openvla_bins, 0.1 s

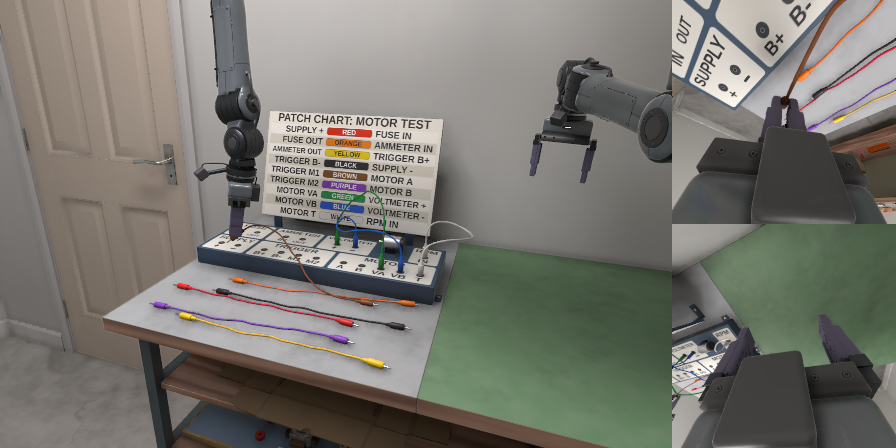R 508 -116 1000, -2 93 36, 86 20 -47, 94. L -238 14 1035, -16 94 31, 24 34 -91, 11. Base. Camera 1353, 1 -94 -34

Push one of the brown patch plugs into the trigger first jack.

128 128 128 128 128 128 255 135 127 125 135 121 110 0 128 128 128
